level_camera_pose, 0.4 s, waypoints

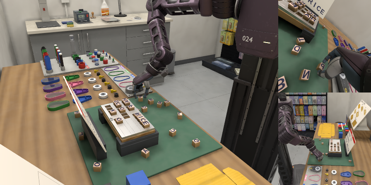R 6 459 850, 0 100 0, -100 0 -8, 16, tips 13 20 105, 13 59 106, 5 37 62, -9 33 55, -18 33 50. Base. Camera 491, 0 46 89, 100 0 0
R502615462500600500400500492016t500500500i500500500m500500500r500500500l500500500 B500500500

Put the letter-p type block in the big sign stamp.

R502615463500600500400500492008t500506500i500493500m500500499
